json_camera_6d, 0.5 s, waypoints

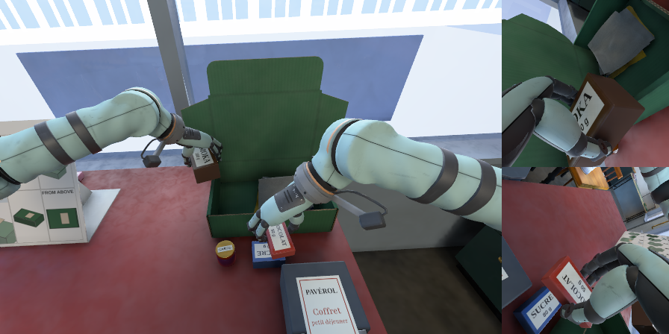R 42 117 397, -2 65 76, -97 17 -16, 36, tips 13 11 105, 18 59 106, 3 59 105. L -122 -17 564, -9 54 84, -94 25 -26, 59, tips 13 -6 105, 17 -81 107, 3 -75 106. Base. Head 8 24. Camera 1278, -3 -79 -62
{"right": {"position": [0.042, 0.117, 0.397], "rotation": [0.232, 0.744, -0.626, -0.973, 0.167, -0.162], "gripper": 0.036, "thumb": [0.013, 0.011, 0.105], "index": [0.018, 0.059, 0.106], "middle": [0.003, 0.059, 0.105]}, "left": {"position": [-0.122, -0.017, 0.564], "rotation": [0.344, 0.803, -0.486, -0.935, 0.245, -0.255], "gripper": 0.059, "thumb": [0.013, -0.006, 0.105], "index": [0.017, -0.081, 0.107], "middle": [0.003, -0.075, 0.106]}, "base": [0.000, 0.000, 0.000], "head": [0.139, 0.420]}

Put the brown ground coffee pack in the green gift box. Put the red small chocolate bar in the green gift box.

{"right": {"position": [0.077, 0.093, 0.421], "rotation": [0.078, 0.775, -0.627, -0.997, 0.071, -0.037], "gripper": 0.021, "thumb": [0.013, 0.022, 0.103], "index": [0.018, 0.053, 0.104], "middle": [0.003, 0.055, 0.104]}, "left": {"position": [-0.048, -0.023, 0.578], "rotation": [0.102, 0.844, -0.526, -0.995, 0.089, -0.050], "gripper": 0.044, "thumb": [0.013, -0.014, 0.105], "index": [0.016, -0.081, 0.106], "middle": [0.004, -0.069, 0.105]}, "base": [0.000, 0.000, 0.000], "head": [0.139, 0.420]}
